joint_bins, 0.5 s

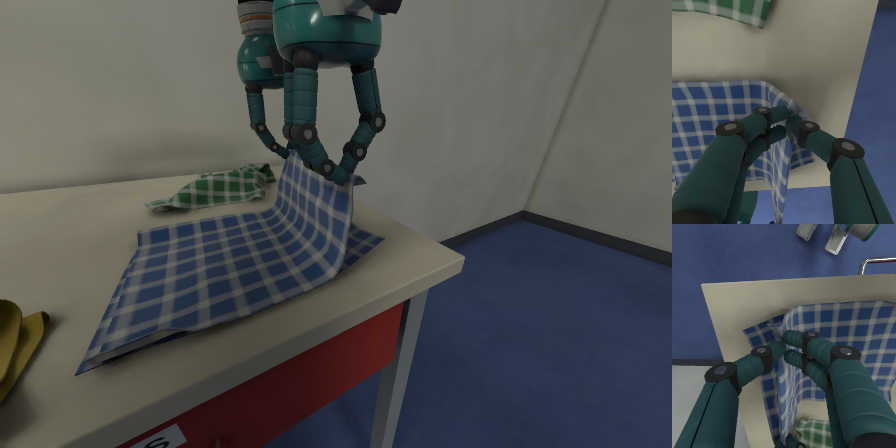R joints 130 41 -93 106 -75 78 149, 426 -4 927, 5 -7 -100, -50 86 -9, 0, tips 0 -7 143, 12 7 145, -12 7 145. L joints 117 49 -85 80 -81 79 -4, 594 89 926, 10 -6 -99, 49 -87 10, 0, tips 0 11 146, 12 -3 147, -12 -4 147. Torso joints 414. Base. Head 0 26. Camera 192 0 975, 90 0 -44, 0 -100 0

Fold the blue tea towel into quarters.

128 128 128 128 128 128 128 1 128 128 128 128 128 128 128 128 128 128 128 128 128 128 128 128 0 128 128 128 128 128 128 128 128 128 128 148 97 128 128 128
